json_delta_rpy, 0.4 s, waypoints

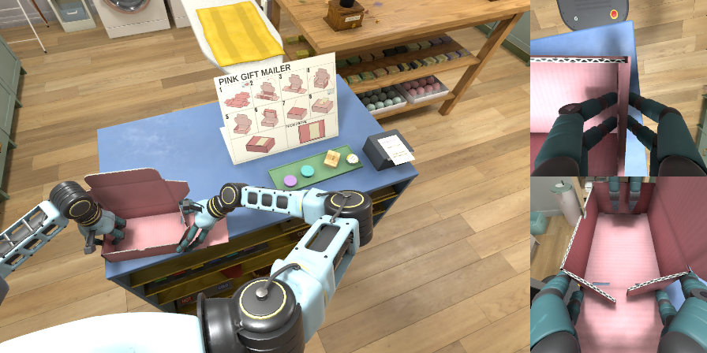R 423 -88 828, 6 75 -65, 100 -7 1, 112, tips 18 -68 130, 19 81 121, -19 62 132, -19 -60 133. L 452 115 829, 1 1 -100, 10 99 1, 5, tips 19 14 128, 19 -8 127, -19 -8 126, -19 13 129. Base. Camera 26 -212 1627, 53 -17 -83, -27 -96 2

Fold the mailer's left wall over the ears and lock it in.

{"right": {"position": {"x": -0.8, "y": 1.5, "z": -5.6}, "rotation": {"roll": -0.1, "pitch": 0.4, "yaw": 0.1}, "thumb": {"thumb_x": 1.0, "thumb_y": 8.0, "thumb_z": 3.0}, "index": {"index_x": 0.0, "index_y": -10.9, "index_z": 6.0}, "middle": {"middle_x": 0.0, "middle_y": -6.0, "middle_z": 2.1}, "ring": {"ring_x": 0.0, "ring_y": 4.4, "ring_z": 1.1}}, "left": {"position": {"x": 0.7, "y": 3.3, "z": -0.3}, "rotation": {"roll": -0.3, "pitch": 0.2, "yaw": -0.2}, "grip": 0.00, "thumb": {"thumb_x": 0.0, "thumb_y": -22.9, "thumb_z": -11.6}, "index": {"index_x": 0.0, "index_y": 24.3, "index_z": -16.4}, "middle": {"middle_x": 0.0, "middle_y": 25.9, "middle_z": -15.4}, "ring": {"ring_x": 0.0, "ring_y": -35.7, "ring_z": -23.5}}}
